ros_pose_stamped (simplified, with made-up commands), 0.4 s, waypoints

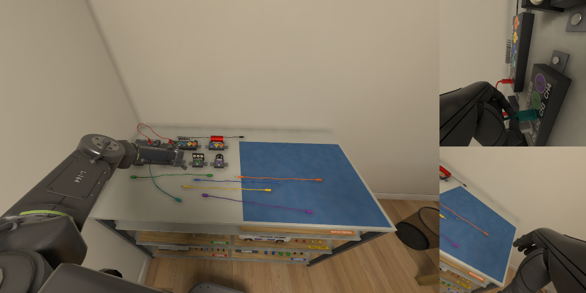R 345 -419 371, 0 0 -100, 100 1 0, 81, tips 13 -10 103, 18 89 104, 3 90 105, -11 90 102, -24 88 86. L 609 419 45, -4 70 -71, -99 -13 -8, 0, tips 14 -32 89, 16 -45 90, 6 -37 56, -8 -35 49, -19 -35 45. Base. Head 13 46. Camera 131 17 683, 68 15 -72, 22 -98 0
right_pose: {position: {x: 0.3447, y: -0.4190, z: 0.3705}, orientation: {x: 0.704, y: 0.710, z: 0.002, w: 0.001}}
right_gripper: {position: 0.0806}
right_thumb: {thumb_x: 0.0125, thumb_y: -0.0104, thumb_z: 0.1033}
right_index: {index_x: 0.0177, index_y: 0.0890, index_z: 0.1043}
right_middle: {middle_x: 0.0033, middle_y: 0.0896, middle_z: 0.1053}
right_ring: {ring_x: -0.0105, ring_y: 0.0899, ring_z: 0.1022}
right_little: {little_x: -0.0237, little_y: 0.0879, little_z: 0.0857}
left_pose: {position: {x: 0.6090, y: 0.4192, z: 0.0447}, orientation: {x: -0.706, y: 0.598, z: 0.260, w: 0.277}}
left_gripper: {position: 0.0000}
left_thumb: {thumb_x: 0.0143, thumb_y: -0.0316, thumb_z: 0.0891}
left_index: {index_x: 0.0159, index_y: -0.0450, index_z: 0.0903}
left_middle: {middle_x: 0.0057, middle_y: -0.0371, middle_z: 0.0557}
left_ring: {ring_x: -0.0080, ring_y: -0.0351, ring_z: 0.0489}
left_little: {little_x: -0.0185, little_y: -0.0346, little_z: 0.0448}
base: {forward: 0.0000, left: 0.0000, turn_left: 0.000}
head: {pan: 0.220, tilt: 0.799}

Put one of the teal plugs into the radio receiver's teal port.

right_pose: {position: {x: 0.3440, y: -0.4197, z: 0.3707}, orientation: {x: 0.704, y: 0.710, z: 0.002, w: 0.002}}
right_thumb: {thumb_x: 0.0125, thumb_y: -0.0103, thumb_z: 0.1033}
right_index: {index_x: 0.0178, index_y: 0.0890, index_z: 0.1043}
right_ring: {ring_x: -0.0106, ring_y: 0.0899, ring_z: 0.1022}
left_pose: {position: {x: 0.6089, y: 0.4161, z: 0.0481}, orientation: {x: -0.706, y: 0.597, z: 0.260, w: 0.277}}
left_gripper: {position: 0.0142}
left_thumb: {thumb_x: 0.0143, thumb_y: -0.0204, thumb_z: 0.0911}
left_index: {index_x: 0.0138, index_y: -0.0569, index_z: 0.0911}
left_middle: {middle_x: 0.0047, middle_y: -0.0371, middle_z: 0.0644}
left_ring: {ring_x: -0.0080, ring_y: -0.0341, ring_z: 0.0553}
left_little: {little_x: -0.0173, little_y: -0.0324, little_z: 0.0501}
base: {forward: -0.0001, left: 0.0000, turn_left: 0.000}
